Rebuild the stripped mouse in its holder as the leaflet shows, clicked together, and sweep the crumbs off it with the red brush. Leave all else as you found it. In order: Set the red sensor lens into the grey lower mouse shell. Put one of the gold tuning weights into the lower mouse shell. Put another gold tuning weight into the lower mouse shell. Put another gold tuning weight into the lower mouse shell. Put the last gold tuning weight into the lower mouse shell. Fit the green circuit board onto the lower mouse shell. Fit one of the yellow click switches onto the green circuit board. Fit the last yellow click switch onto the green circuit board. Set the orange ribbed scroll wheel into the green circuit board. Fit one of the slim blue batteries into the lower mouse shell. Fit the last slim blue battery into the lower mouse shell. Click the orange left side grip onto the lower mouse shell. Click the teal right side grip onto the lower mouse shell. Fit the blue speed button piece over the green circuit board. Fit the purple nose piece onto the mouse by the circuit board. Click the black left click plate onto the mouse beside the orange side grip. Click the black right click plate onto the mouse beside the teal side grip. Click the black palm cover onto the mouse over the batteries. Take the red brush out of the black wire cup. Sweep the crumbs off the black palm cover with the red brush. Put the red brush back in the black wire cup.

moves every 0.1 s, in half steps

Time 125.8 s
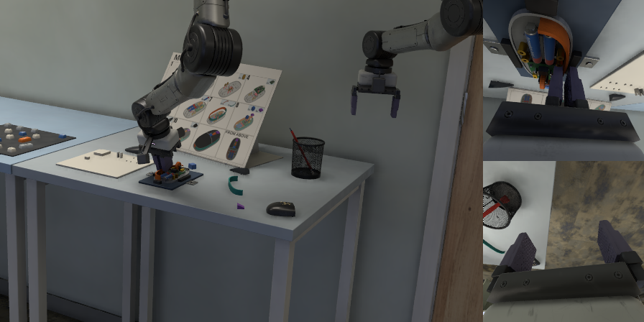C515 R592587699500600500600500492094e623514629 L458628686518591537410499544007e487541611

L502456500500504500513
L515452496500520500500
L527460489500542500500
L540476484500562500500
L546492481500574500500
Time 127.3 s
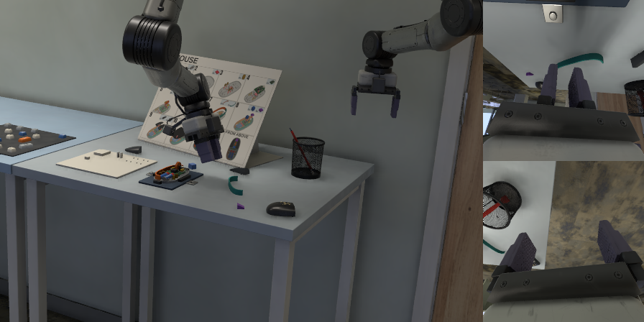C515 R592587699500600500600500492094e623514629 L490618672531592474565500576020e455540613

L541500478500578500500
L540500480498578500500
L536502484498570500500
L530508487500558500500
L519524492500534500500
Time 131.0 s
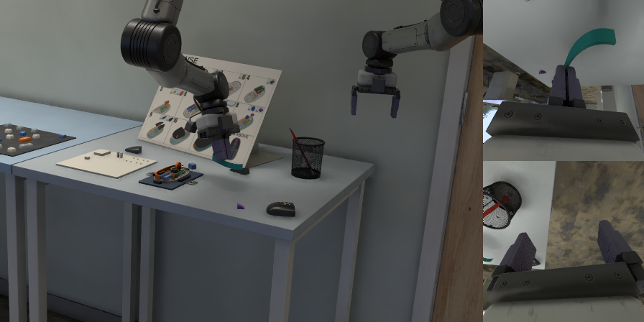C515 R592588699500600500600500492094e623514629 L495616669526591468577500564002e455541616

L472502515500418500500
L470500515502418500500
L470500517502418500500
L468500517500418500500
L468500517500420500500
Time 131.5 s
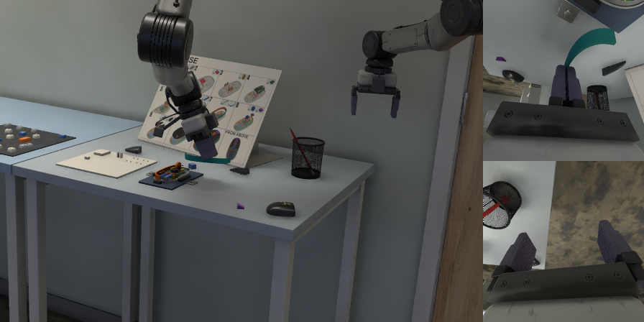C515 R592588699500600500600500492094e623514629 L487616673541591493517500599002e464537604

L466500516500420502500
L466502516500418502500
L466502518502418500500
L464500518502418500500
L464500516500420502500
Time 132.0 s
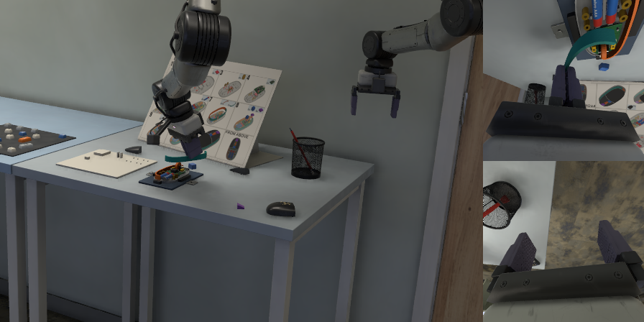C515 R592588699500600500600500492094e623514629 L476616678532591526436500577002e482534598

L466500514500426502500
L470504513500434500500
L479522510500456500500
L489538507500478502500
L496532504500492502500
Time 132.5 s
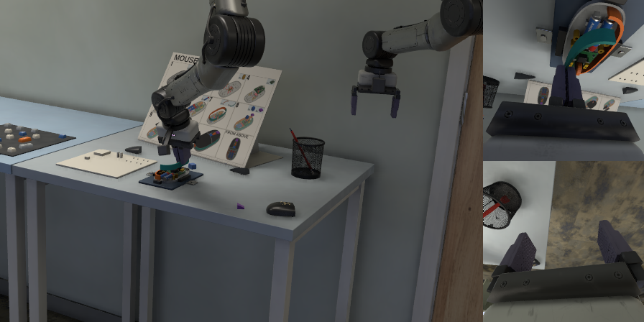C515 R592588699500600500600500492094e623514629 L470620680518591537410500543002e498535604

L500518502
L500506500500500500500
Le492500497
hold
hold
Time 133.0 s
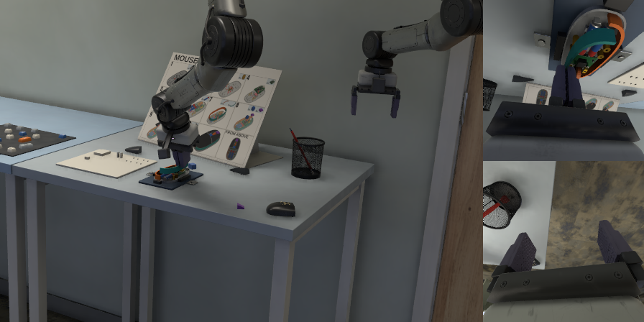C515 R592588699500600500600500492094e623514629 L470623680517591537409500542002e497536604

L502500500
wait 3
L500504500500498498500
L498508500500496496500
L498512500
L498516500498498500500
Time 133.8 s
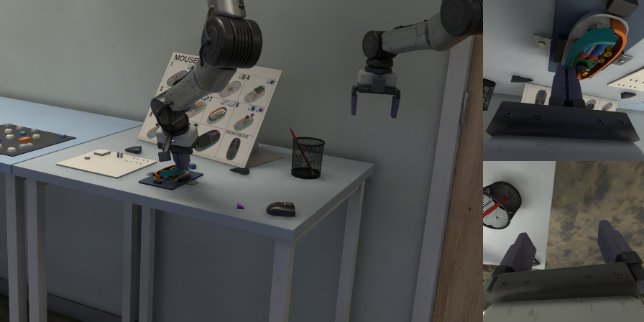C515 R592588699500600500600500492094e623514629 L470624680518591537409501541002e496536605

L500516500
L502514500
L502514498
L502514498
L502516498500500498500
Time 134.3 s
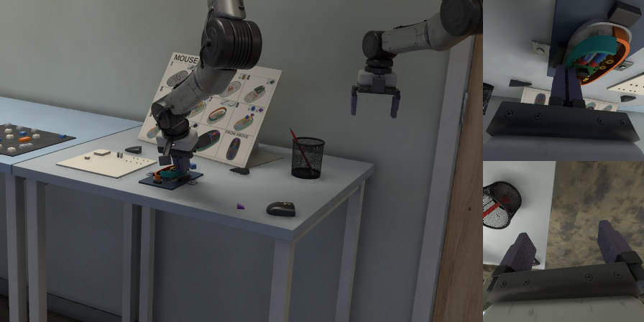C515 R592588699500600500600500492094e623514629 L470627680517591537408501540002e496537606

L500518500
L500522500
L500524500
hold
hold
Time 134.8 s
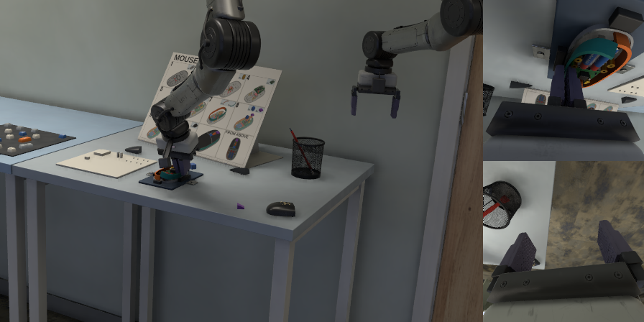C515 R592588699500600500600500492094e623514629 L470628680518591537409501541004e496537606

L500524502
L500528502
hold
hold
L500514502
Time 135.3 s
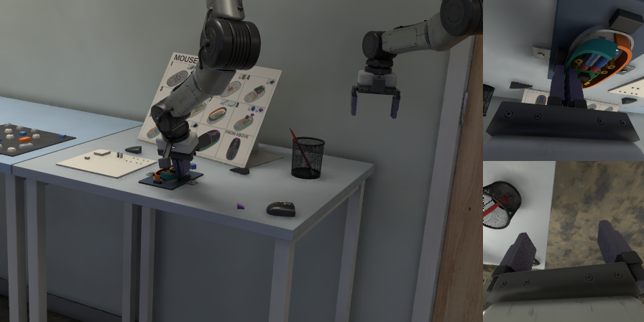C515 R592588699500600500600500492094e623514629 L470628680518591537409501541004e496537607

L500504502500498500510
L500502502500498500505
L500506500500500498500
hold
hold
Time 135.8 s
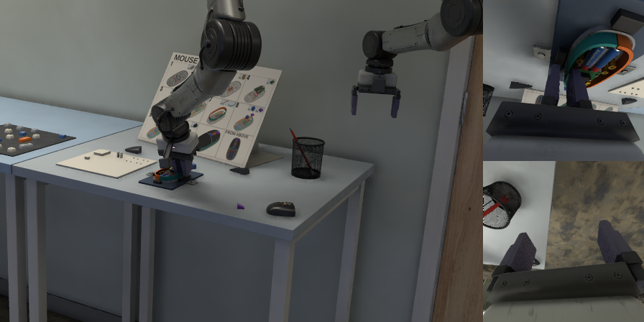C515 R592587699500600500600500492094e623514629 L471628680518591537409502540012e496537607

hold
hold
hold
hold
hold
L500478500
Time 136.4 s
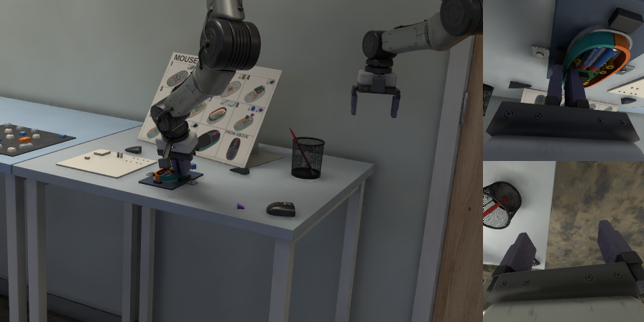C515 R592587699500600500600500492094e623514629 L470628680518591537408501540009e496537607

L502454500500504500540
L502452498496520504540
L500462496491540507540
L500480496487560511540e433504487
L499496494487572513540
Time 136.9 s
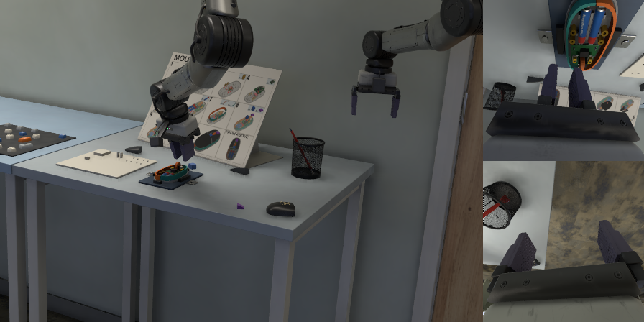C515 R592587699500600500600500492094e623514629 L471618680521593529419501559020e490536602

L499504494488574515540
L499504494488576517540
L499504494492576519540
L494504495496576520540
L494504497498574520533
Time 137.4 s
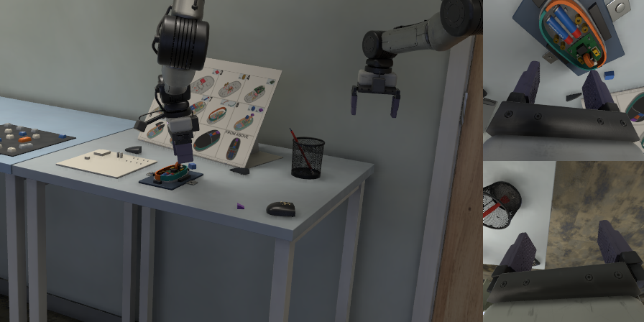C515 R592587699500600500600500492094e623514629 L470619678515599502486500599070e471538604

L496504500500572520500
L496506500504566517500e447496508
L498510498505556513500
L498524500503534508500
L500536502502514502500
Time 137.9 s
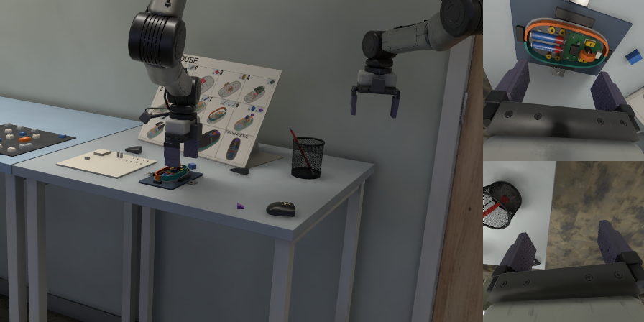C515 R592588699500600500600500492094e623514629 L469622678500600500540500592094e459537606

L500526500
L500508500
hold
hold
L500508500
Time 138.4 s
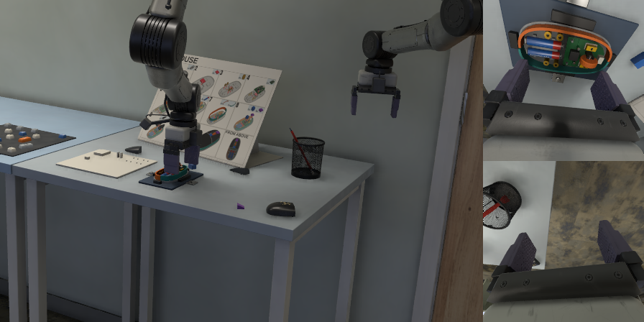C515 R592587699500600500600500492094e623514629 L469625678500600500541500591094e459538608

L500516500
L500516500
L500512500
L500514498
L500520498
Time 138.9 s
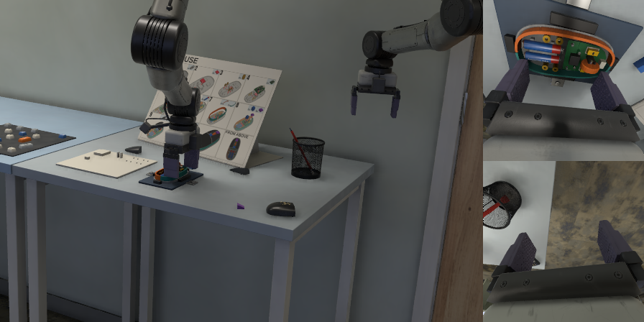C515 R592588699500600500600500492094e623514629 L469628678500600500541500591094e460539609

L500524498
L500528498500500500500
hold
L500528498
hold
hold
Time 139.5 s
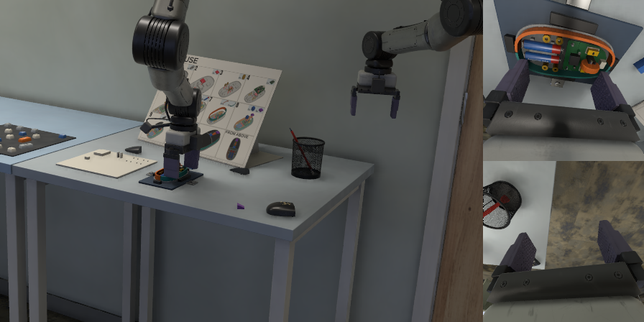C515 R592588699500600500600500492094e623514629 L469628678499600501541500591094e461539609

L500510498
L500492498
L500480498
L498474498
L498484500
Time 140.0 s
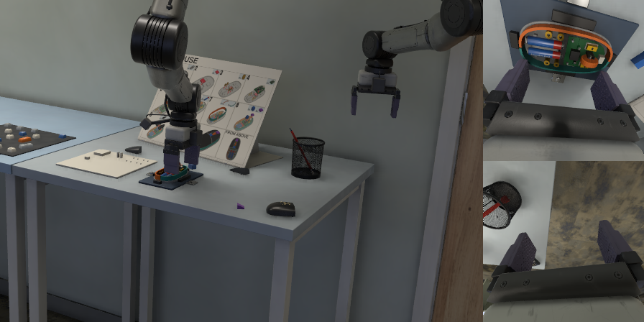C515 R592587699500600500600500492094e623514629 L469625678500600500541500591094e460538607

L500494502
hold
hold
L500494500
L502486502498500498460e488496499
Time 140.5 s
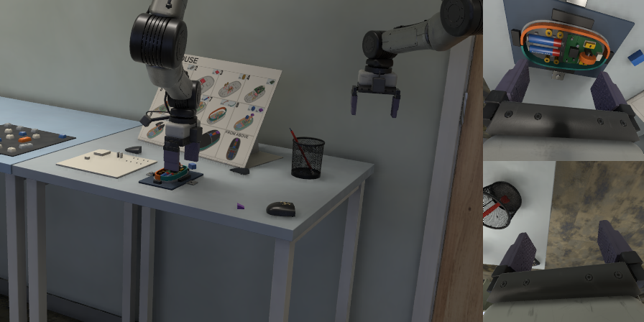C515 R592587699500600500600500492094e623514629 L469623678500600500541500591094e460538607

L503480510495506489460
L505480525490514479460
L513486544480522466460
L518492558469528452460
L517492566461534448463
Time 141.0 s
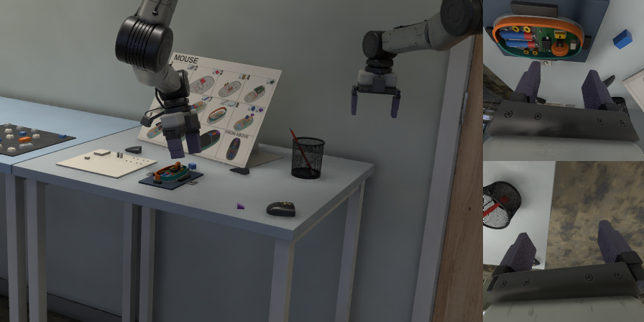C515 R592587699500600500600500492094e623514629 L472619688528594479557501582059e451541620

L515490566457536447500
L515490566455534451500
L513490564455532455500
L510496553460528463500
L508508541467524474500
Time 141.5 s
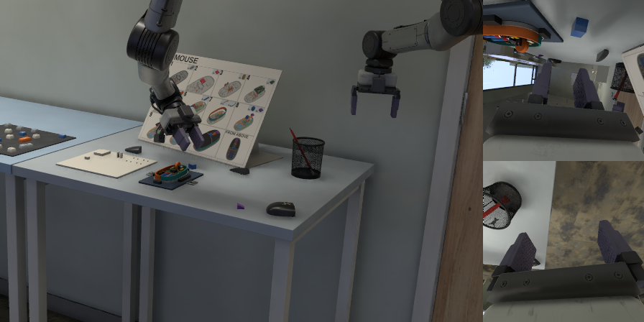C515 R592587699500600500600500492094e623514629 L475617704549560436579500561035e451546661

L504524521481514486500
L501536508492504495500
L498528496
hold
L498502500502500502500
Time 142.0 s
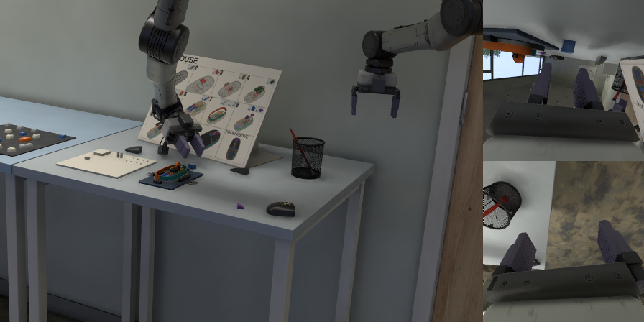C515 R592587699500600500600500492094e623514629 L476623706549554431582500557035e455544677

hold
hold
hold
L500512498
L500524500
L500526502500502500500
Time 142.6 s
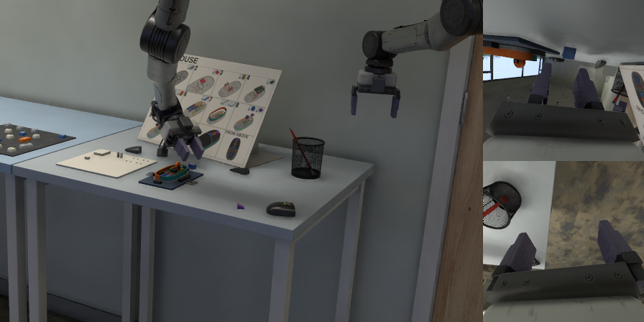C515 R592588699500600500600500492094e623514629 L475625706548554431582500558035e456544679

L500520502
L500514500
L500510500
hold
hold
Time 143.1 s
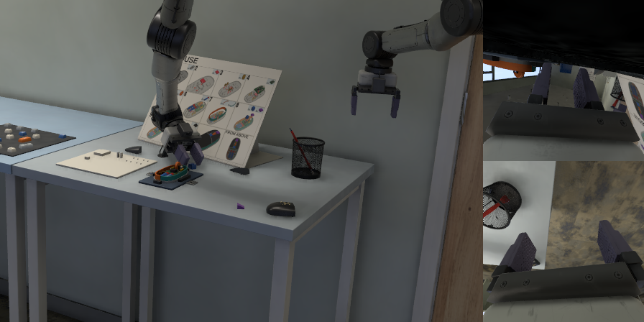C515 R592588699500600500600500492094e623514629 L475629706548554431582500557035e459542685

hold
L500502500500500500465
hold
hold
L500500500
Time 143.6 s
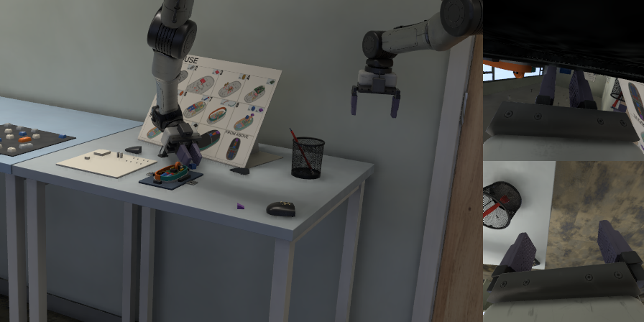C515 R592588699500600500600500492094e623514629 L475629706548554431582500557023e459542686

hold
hold
hold
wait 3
L500480500
L500458500
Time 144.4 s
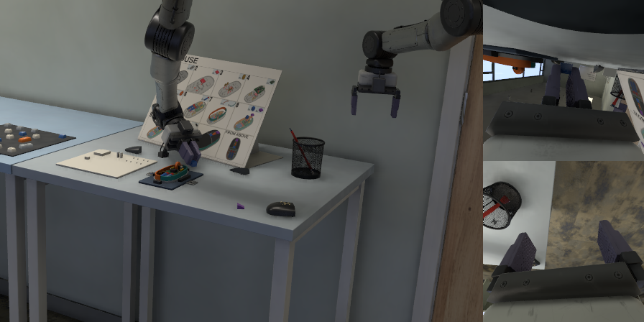C515 R592587699500600500600500492094e623514629 L476626707547554431582500557013e458543683

L501444490506502503500
L503438488509506507500
L507456473523514515500
L515488455544524525500
L522506442557532528500
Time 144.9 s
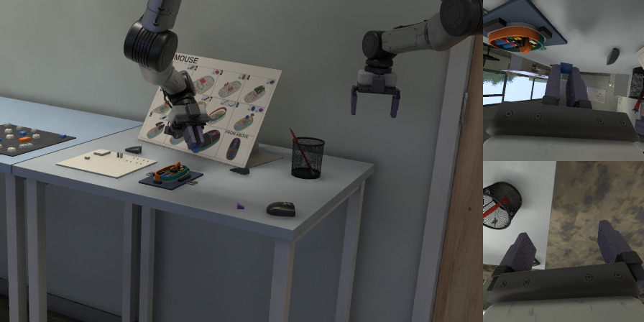C515 R592588700500600500600500492094e623514629 L477616701532572439588500547013e450546657

L524508442563534527500
L522508446566534523500
L524506446569534518500
L526504448569534514500
L528502451567532509500
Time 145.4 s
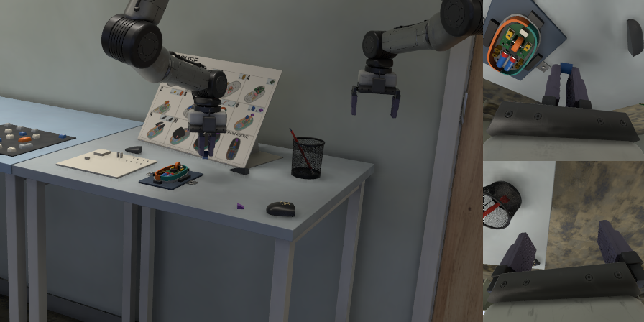C515 R592588699500600500600500492094e623514629 L484618686501600490599500516013e443541627

L525506458560528505500
L520514466550524501500
L515530477534518500500
L509548489516508500500
L502550498e515512510
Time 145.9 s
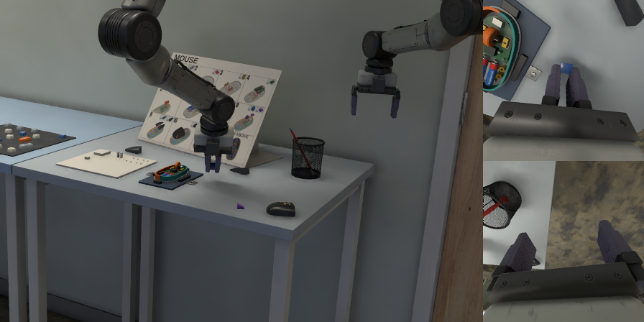C515 R592588699500600500600500492094e623514629 L489624678501596529600500497013e444536612

L500538502502500500500e508510515
L498526500e507508509
L500520498
L500514500
hold
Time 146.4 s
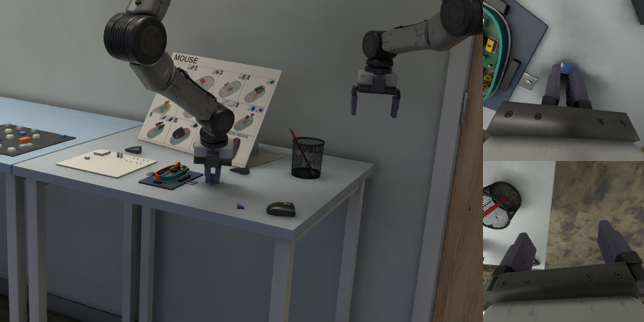C515 R592587699500600500600500492094e623514629 L489632678501595530600500497013e447538615

hold
hold
hold
L500500502500500500514
hold
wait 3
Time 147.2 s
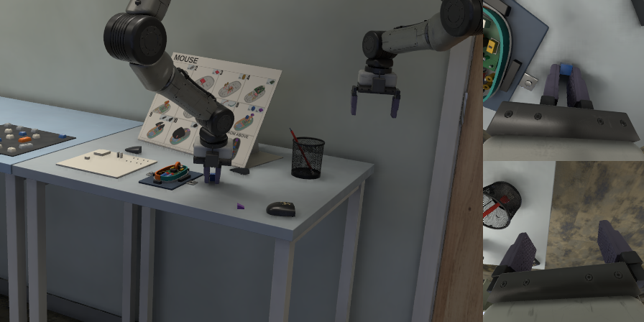C515 R592588699500600500600500492094e623514629 L489632678501595530600500497015e447538615

hold
hold
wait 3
L500476500
L500454502496500500500
L499464512480500502500
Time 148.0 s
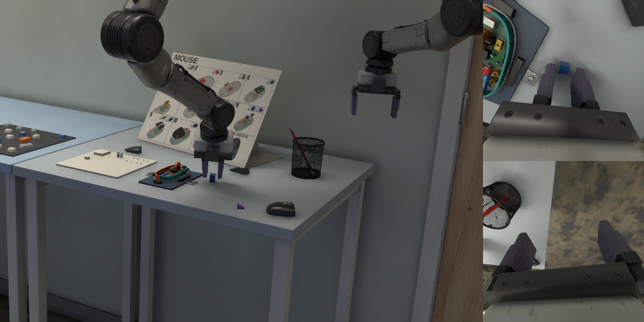C515 R592587699500600500600500492094e623514629 L489628678501596529600500497027e444537614

L502486522466500502500
L505496531462500502500
L502500522466500500500
L501500510480500500500
hold
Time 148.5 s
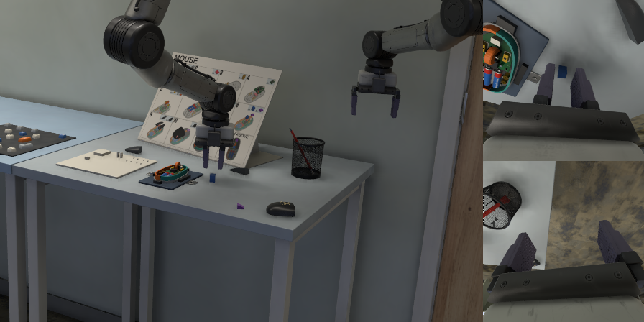C515 R592587699500600500600500492094e623514629 L489625684500600501600500497027e444541626

L502500498498500500500
hold
L500500502
hold
hold
hold
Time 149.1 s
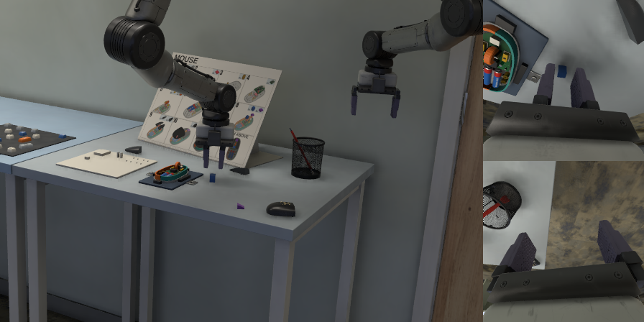C515 R592588699500600500600500492094e623514629 L489625684500600500600500497027e445541626

L500514500
L500526498
L500524498
L500520500
L500514500
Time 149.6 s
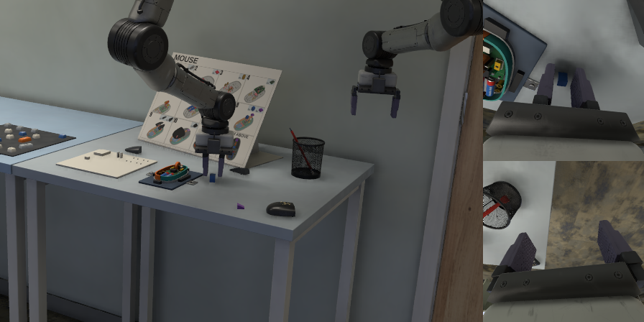C515 R592588699500600500600500492094e623514629 L489630683500600500600500497027e446542627

L502510500
L500504500
hold
L498500500500500500473
L500502500
hold
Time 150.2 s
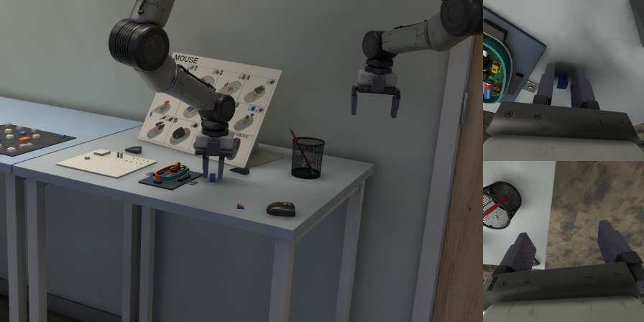C515 R592588699500600500600500492094e623514629 L489631683500600500600500497027e447543628

hold
hold
hold
hold
hold
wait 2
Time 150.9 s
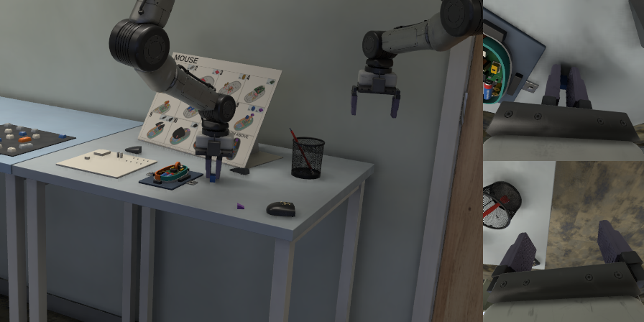C515 R592588699500600500600500492094e623514629 L490631683500600500600500497013e447543628

L500478500
L498456500e479488492
L494438499500490500500e478486483
L492432499500476500500e485486474
L484456496500452500500
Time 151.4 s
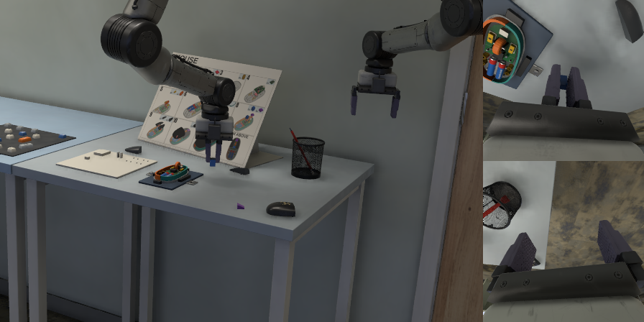C515 R592588699500600500600500492094e623514629 L489619683500600500600500506013e443540624

L474486497500428500500
L472500497500418500500
L472500497500418500500
L472500497500418500500
L472502495500418502500e544498469
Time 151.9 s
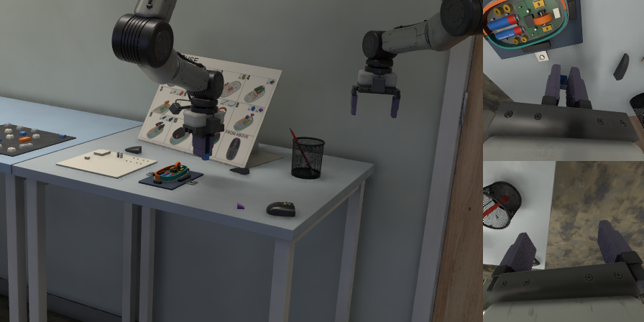C515 R592588699500600500600500492094e623514629 L481617682501600500570499572013e452539613

L472502495500418502500e545498471
L472500497500418500500e551500473
L472500497500418500500e557500476
L472500497500418500500e562500483
L472500497500418500500e564502487
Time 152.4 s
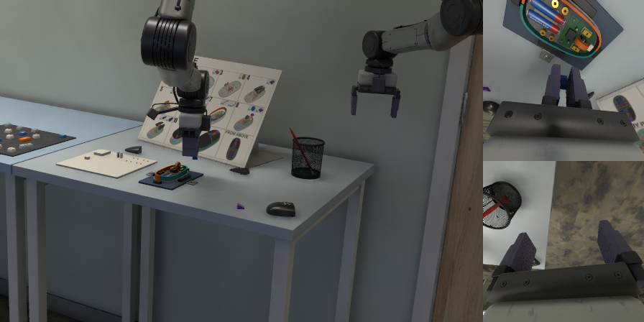C515 R592587699500600500600500492094e623514629 L474617681501600500506500600013e467539607

L472500497500418502500e565502493
L472500497500418502500e566502499
L472500497500418500500e568502505
L472500497500418500500e567504511
L474502497500424502500e563504517
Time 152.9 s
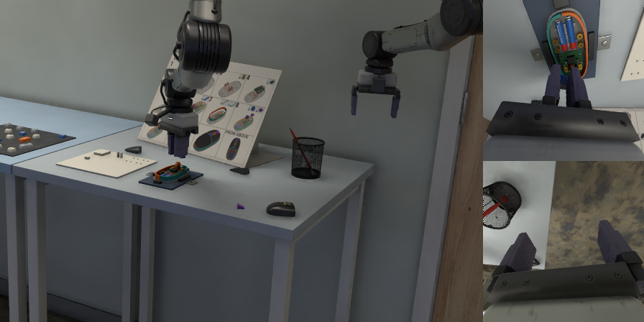C515 R592588699500600500600500492094e623514629 L466617680501600500428500569013e485540607

L480508498500440502500
L488512499500458500500
L494512499500478500500
L498510500
L498506500
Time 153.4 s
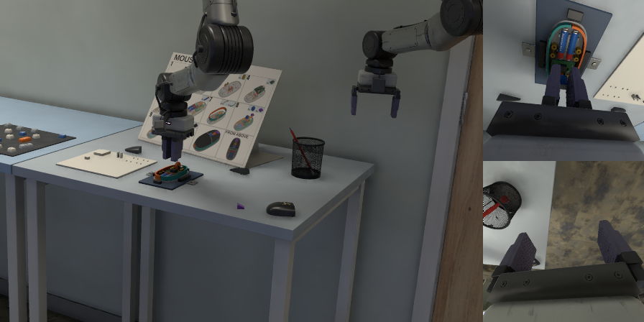C515 R592588699500600500600500492094e623514629 L463620680500600500409500540013e493540611

hold
hold
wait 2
L500504500
L500508500
L500514500
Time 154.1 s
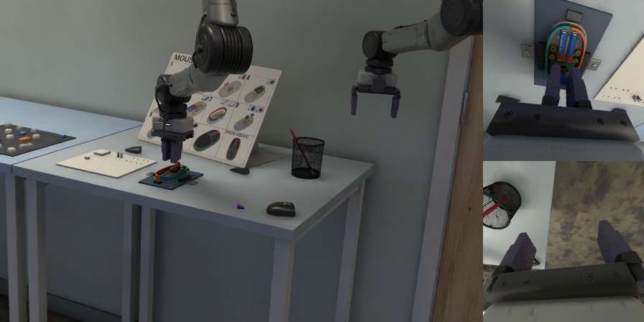C515 R592588699500600500600500492094e623514629 L462621680500600500409500541013e493541612

L500516500
L500516500
L500514500
L500512500
L500512502
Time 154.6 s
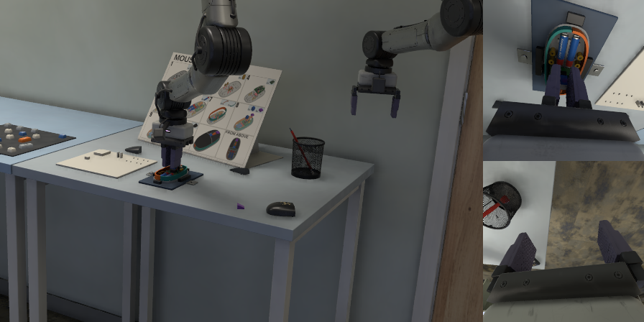C515 R592588699500600500600500492094e623514629 L462625680500600500409500541013e492541613

L500512500
L500516500498500502500
L500520500498500502500
L500524500
hold
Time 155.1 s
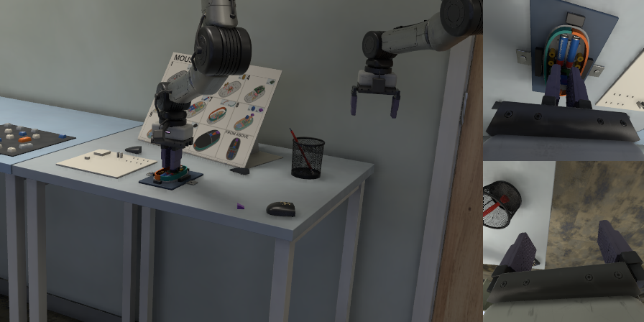C515 R592588699500600500600500492094e623514629 L462626680500600500409500541013e492542614

hold
hold
hold
L500512500
L500504500498500502510e494500499
L500502500498500502506
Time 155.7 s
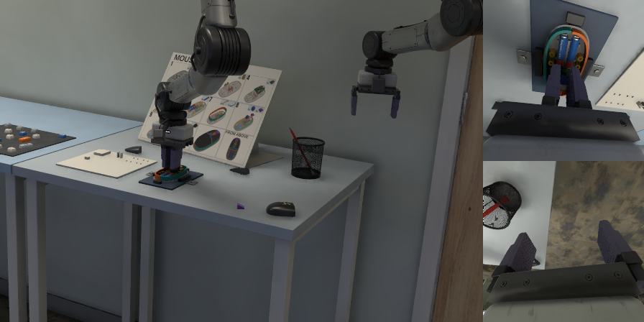C515 R592588699500600500600500492094e623514629 L462625680500600500409500541013e492542613

L500502500
L500502500500500500500
hold
hold
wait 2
L500482500
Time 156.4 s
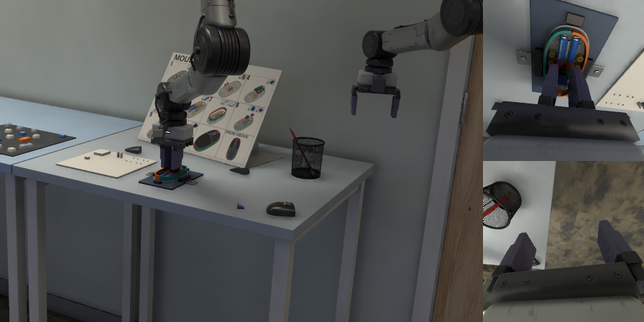C515 R592587699500600500600500492094e623514629 L462626680500600500409500541019e491542614

L502466498500504500507
L509466491500522500500
L516476482498544502500
L525488473498566502500e451484454
L530496469498578502500e437482455
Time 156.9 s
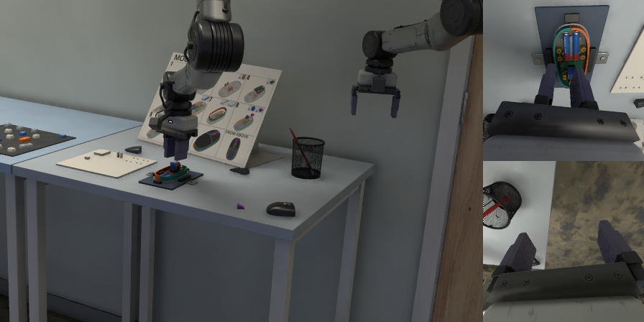C515 R592587699500600500600500492094e623514629 L465619677499600499421500562025e487538605

L530500467498582504500e436480461
L532500467498584504500e435480467
L532500467498584504500e435480473
L530500467500584502500e436480479
L530500469500582502500e437482485
